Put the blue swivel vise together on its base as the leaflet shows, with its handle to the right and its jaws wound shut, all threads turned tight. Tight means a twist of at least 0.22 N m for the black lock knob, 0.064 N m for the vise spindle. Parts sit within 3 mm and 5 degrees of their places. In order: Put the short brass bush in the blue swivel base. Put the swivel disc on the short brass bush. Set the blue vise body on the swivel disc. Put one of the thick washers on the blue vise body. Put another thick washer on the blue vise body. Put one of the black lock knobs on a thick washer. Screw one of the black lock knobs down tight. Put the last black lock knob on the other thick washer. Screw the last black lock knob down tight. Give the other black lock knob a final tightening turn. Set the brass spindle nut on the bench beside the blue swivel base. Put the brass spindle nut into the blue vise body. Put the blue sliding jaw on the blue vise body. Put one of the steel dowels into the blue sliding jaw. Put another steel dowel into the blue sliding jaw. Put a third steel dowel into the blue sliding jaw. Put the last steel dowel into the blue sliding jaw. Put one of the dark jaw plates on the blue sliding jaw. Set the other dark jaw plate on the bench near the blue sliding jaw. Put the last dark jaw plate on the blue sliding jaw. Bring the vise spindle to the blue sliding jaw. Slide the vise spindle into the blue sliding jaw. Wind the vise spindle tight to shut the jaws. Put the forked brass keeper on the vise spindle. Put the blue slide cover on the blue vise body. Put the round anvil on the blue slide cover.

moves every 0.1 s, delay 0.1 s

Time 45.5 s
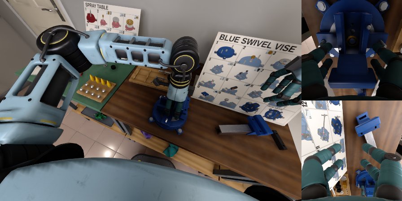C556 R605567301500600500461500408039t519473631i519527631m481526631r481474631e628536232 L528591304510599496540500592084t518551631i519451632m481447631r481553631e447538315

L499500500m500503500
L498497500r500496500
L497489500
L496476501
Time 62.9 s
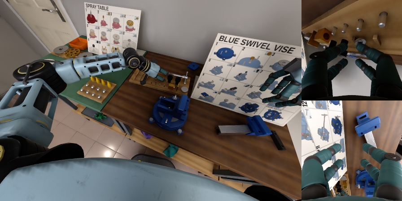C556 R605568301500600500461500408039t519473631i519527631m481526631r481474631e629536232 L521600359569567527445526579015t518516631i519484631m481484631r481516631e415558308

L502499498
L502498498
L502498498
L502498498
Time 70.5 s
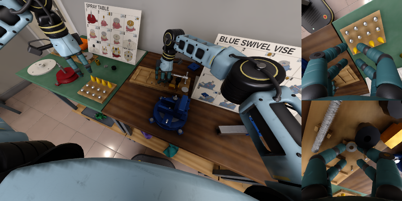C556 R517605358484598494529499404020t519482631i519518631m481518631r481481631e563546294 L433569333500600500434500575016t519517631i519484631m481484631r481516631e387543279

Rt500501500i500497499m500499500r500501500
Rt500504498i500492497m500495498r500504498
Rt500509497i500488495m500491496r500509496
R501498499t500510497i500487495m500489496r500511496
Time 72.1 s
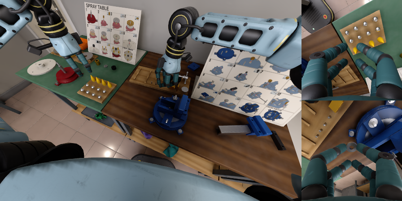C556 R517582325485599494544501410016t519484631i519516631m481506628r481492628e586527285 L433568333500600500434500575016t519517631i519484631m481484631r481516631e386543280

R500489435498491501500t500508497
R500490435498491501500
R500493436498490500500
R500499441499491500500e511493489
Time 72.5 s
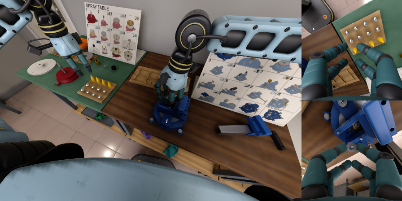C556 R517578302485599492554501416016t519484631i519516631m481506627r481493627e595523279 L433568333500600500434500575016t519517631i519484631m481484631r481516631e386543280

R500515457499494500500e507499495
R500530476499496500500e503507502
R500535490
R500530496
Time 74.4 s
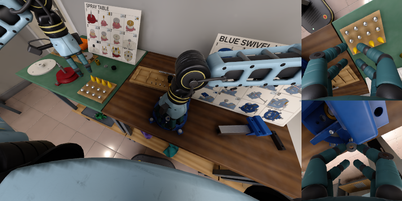C556 R517591288486598490560500420017t519483631i519516631m481511629r481488629e599526278 L433568333500600500434500575016t519517631i519484631m481484631r481516631e386543280

R500504499497500502500
R501503500
R501503499
R500503499
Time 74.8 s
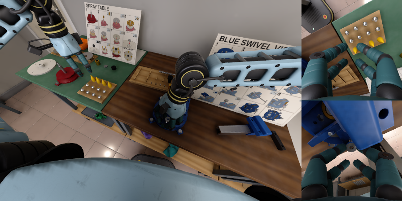C556 R517593288484598486560499420017t519483631i519516631m481511629r481488629e599528279 L433568333500600500434500575016t519517631i519484631m481484631r481516631e386543280

R500504498
R501504499
R501505499
R501505499
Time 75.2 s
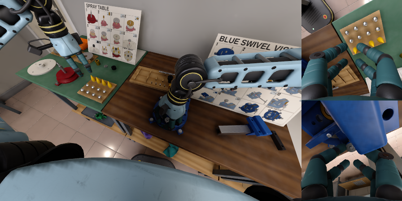C556 R517594288484598486560499420017t519483631i519516631m481511629r481488629e599528279 L433568333500600500434500575016t519517631i519484631m481484631r481516631e387543280

R501506499
R501506499
hold
hold
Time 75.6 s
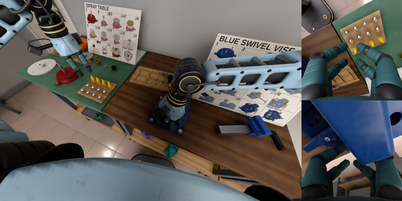C556 R517596288484598486560499420017t519483631i519516631m481511629r481488629e599529280 L433568333500600500434500575016t519517631i519484631m481484631r481516631e387543280

hold
Rt500503499i500494498
Rt500501500i500498499
Rt500499500i500501500m500501500r500499500
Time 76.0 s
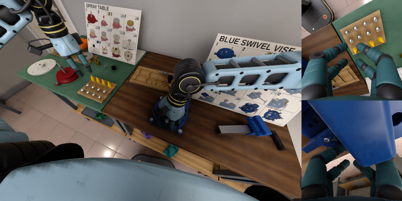C556 R517597288484598486560499420017t519483631i519516631m481511629r481488629e599529280 L433568333500600500434500575016t519517631i519484631m481484631r481516631e387543280

Rt500497500i500503500m500503500r500497500
Rt500495500i500505500m500505500r500495500
Rt500494500i500507500m500510501r500492501
Rt500497500m500509501r500492501
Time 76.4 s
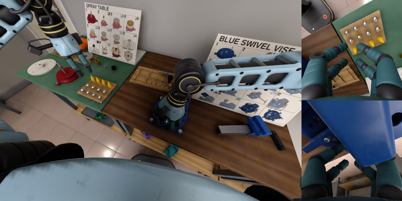C556 R517597288484598486560499420023t519480631i519519632m481513629r481486629e599529280 L433568333500600500434500575016t519517631i519484631m481484631r481516631e386543280

Ri500503500m500508502
R500499499t500497500i500504499m500508501r500492501
R500490499t500495500i500504500m500507501r500493501
R501479499t500496500r500494501
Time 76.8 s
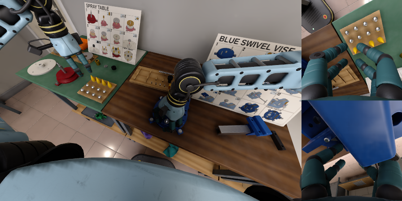C556 R516596288484598486560499420034t519475631i519525631m481524631r481477630e599529280 L433568333500600500434500575016t519517631i519484631m481484631r481516631e386543280

R501462500i500502500
R501450502500501500500m500502500
R503447514500502499500
R505453529501503497500e491482497
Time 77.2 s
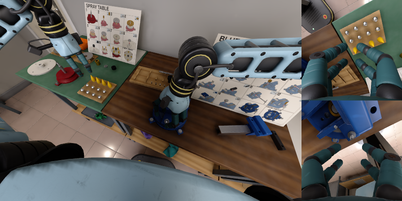C556 R517585289484598487560499420039t519472631i519527631m481527631r481473631e599525277 L433568333500600500434500575016t519517631i519484631m481484631r481516631e386543280

R507474546502505496500
R508495556503506495500
R510511561503507495500
R511518562503507495500
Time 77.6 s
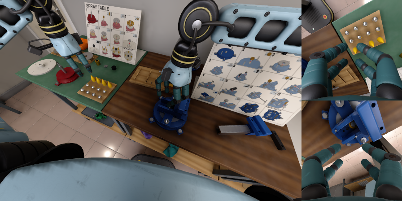C556 R519574306488599489555498416039t519472631i519528631m481528631r481472631e595521278 L433569333500600500434500575016t519517631i519484631m481484631r481516631e387543280

R511521562504507495500
R510522561505507495500
R510522562505508495500
R510522562505508495500
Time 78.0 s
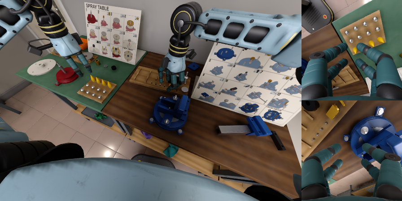C556 R522581329493600493547497412039t519472631i519528631m481528631r481472631e587526284 L433568333500600500434500575016t519517631i519484631m481484631r481516631e386543280

R510521560505507495500
R510521556505506496500
R507520541504505497500
R505520526504503498500
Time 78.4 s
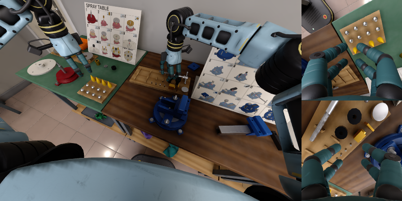C556 R525588348498600497540498408039t519472631i519528631m481528631r481472631e575532290 L433569333500600500434500575016t519517631i519484631m481484631r481516631e387543279

R503514512503502498500
hold
R501502500
hold
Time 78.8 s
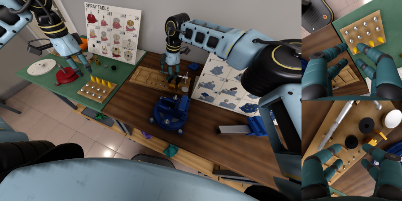C556 R526593355500600500537500407039t519472631i519528631m481528631r481472631e570536292 L433568333500600500434500575016t519517631i519484631m481484631r481516631e386543279

hold
R501507498
R501513498
R501518498
R500517499t500506500i500495500m500494500r500505500
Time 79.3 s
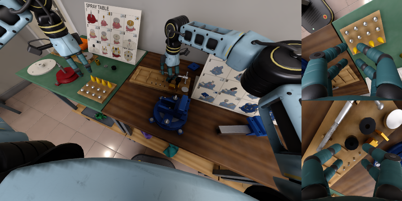C556 R526595355500600500537500407039t519472631i519528631m481528631r481472631e570537292 L433568333500600500434500575016t519517631i519484631m481484631r481516631e387543280

R500512499t500510500m500489500
Rt500505500i500495500m500495500r500505500
Rt500505500i500495500m500495500r500505500
Rt500499500i500495500m500497500r500505500
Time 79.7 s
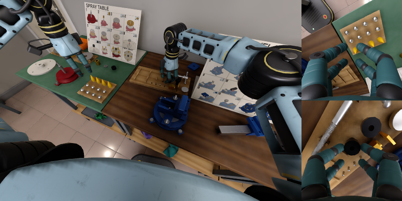C556 R526601355500600500537500407028t519479631i519524631m481521631r481477631e570539292 L433569333500600500434500575016t519517631i519484631m481484631r481516631e387543279

Rt500503499i500497499m500496499r500503499
Rt500507498i500489497m500490497r500509497
Rt500513496i500483494m500484494r500515494
R501498498t500514495i500480493m500483493r500516494
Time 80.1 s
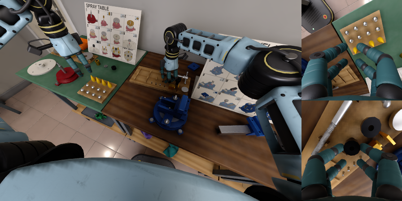C556 R526601355500600500537500407026t519479631i519522631m481517630r481482630e570539293 L433568333500600500434500575016t519517631i519484631m481484631r481516631e387543280

R501490498t500515495i500479492m500487494r500513495
R501481497m500493497
R501473489500506500500t500513496i500480493m500495499r500505499e506483495
R502469478500514500500t500512496i500481493m500496499r500503499e516477492
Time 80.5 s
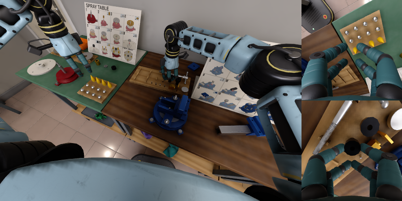C556 R526599355500600500537500407024t519481631i519522631m481505626r481493626e570538292 L433569333500600500434500575016t519517631i519484631m481484631r481516631e386543279

R503472465500523500500t500511497i500482494m500497499r500502499e526474488
R504477456500529500500t500510497i500483494m500499499r500501499e530474485
R504482451500533500500t500509497i500485495m500500499r500501500
R504484450499534500500i500486495m500501500r500499500
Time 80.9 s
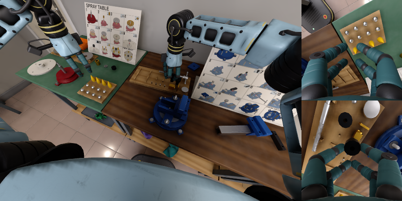C556 R527588345500600501513501401025t519481631i519522631m481505627r481492627e579528288 L433569333500600500434500575016t519517631i519484631m481484631r481516631e387543279

R504485451499533501500t500508498i500487496m500501501
R504487455499530500500
R504495466499522500500i500486496
R502503478499514500500
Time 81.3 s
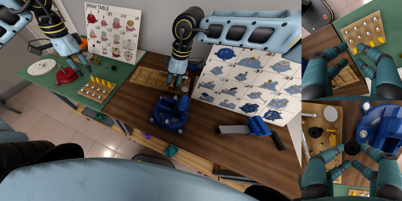C556 R528583330500600501477501403025t519481631i519522631m481507627r481491627e589520281 L433568333500600500434500575016t519517631i519484631m481484631r481516631e386543280

R501506489499507500500
R501503496499503500500i500488496m500501500r500499501
Rt500508498r500498501
Rt500507498m500502500
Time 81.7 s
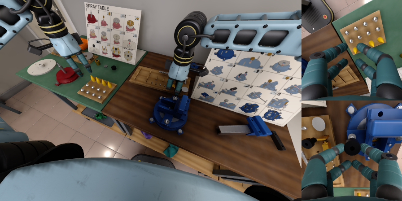C556 R528584323500600501461501408025t519481631i519522631m481507628r481491627e591519279 L433569333500600500434500575016t519517631i519484631m481484631r481516631e386543280

Ri500489497r500498501
hold
R501501499
R501502499i500488497m500499500r500501500
R501503500t500508498
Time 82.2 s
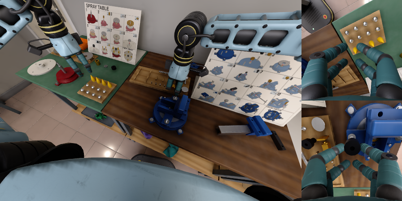C556 R528584323500600500461500408025t519481631i519522631m481509628r481489629e591519280 L433568333500600500434500575016t519517631i519484631m481484631r481516631e386543280

R501503500499500499500i500487496
R501503499t500507498i500488496
R501503499i500489496m500501500r500498500
R501502499t500505498i500490497m500503501r500497501
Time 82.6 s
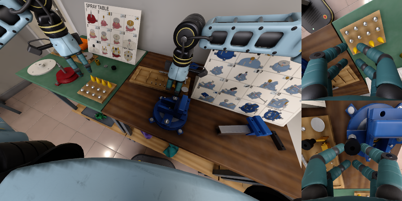C556 R528586323501600499461500408025t519481631i519522632m481508628r481490628e590520280 L433568333500600500434500575016t519517631i519484631m481484631r481516631e386543280

R501502499i500491497r500496501
R501503499r500498501
R501505498t500508498i500487496m500498499r500502499
R500506498t500511496i500483494m500493497r500507497
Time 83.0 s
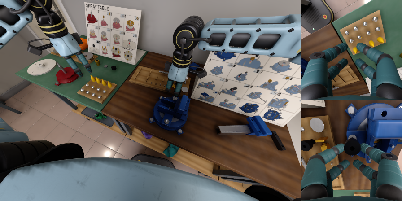C556 R528586323501600499461500408026t519480631i519522631m481510629r481487629e590520280 L433568333500600500434500575016t519517631i519484631m481484631r481516631e386543280

R500506499t500512496i500481493m500492496r500509496
R501506499i500482494m500494498
R501506499t500510497i500483494m500498499r500503499
Rm500499500r500501500
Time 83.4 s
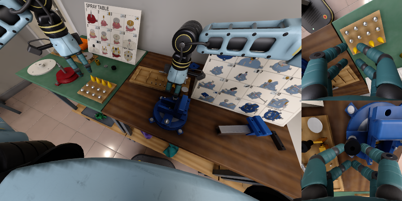C556 R528589323501600499461500408025t519481631i519522631m481506626r481492627e590521281 L433568333500600500434500575016t519517631i519484631m481484631r481516631e386543280

Rt500509497i500484495
Ri500485495m500500501r500500501
hold
Rt500509498i500486496
R501501499501503500500t500506498i500489497
R502501501501519500500t500502499i500496499
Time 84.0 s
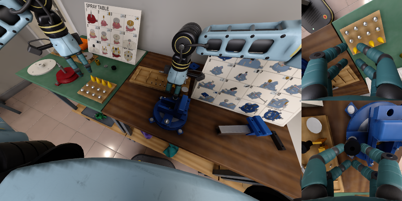C556 R528590323501600499461500408025t519481631i519522631m481506628r481491628e590522281 L433569333500600500434500575016t519517631i519484631m481484631r481516631e386543280

R504501504501538500500t500499500i500501500m500501500r500499500
R507500506501554500500e496490497
R509500505501563500500t500501500e496488495
R511499504501566500500i500499500e497487494
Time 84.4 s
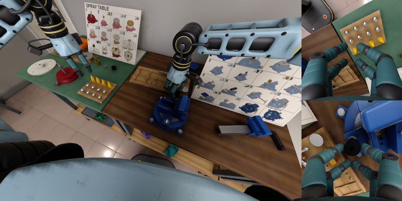C556 R530591325502600500422501437029t518479631i519523631m481507628r481491628e590520281 L433569333500600500434500575016t519517631i519484631m481484631r481516631e386543280

R511499501501567500500t500496500i500504500m500504500r500496500
R511499499501566500500
R510500498501559500500t500496500m500504500r500496500
R504499499501520500500t500500499i500498500m500509502r500492502
